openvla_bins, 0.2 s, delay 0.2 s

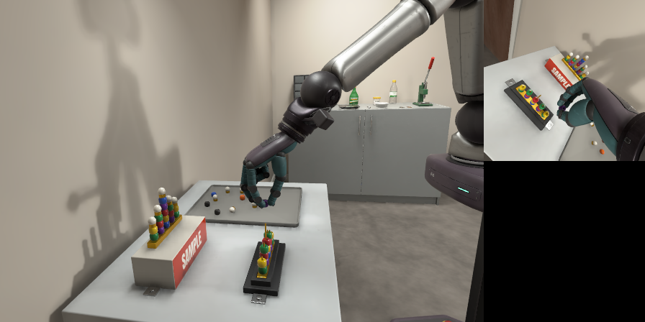R 47 78 647, 4 96 26, -100 6 -7, 6, tips 15 36 124, 24 55 125, 6 59 126, -10 43 56, -22 42 51. Base. Camera 365, -5 -96 -26

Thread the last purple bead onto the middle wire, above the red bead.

128 133 122 128 129 128 0 128 128 128 128 129 129 128 128 128 128 128 128 128 128 128 128 128 128
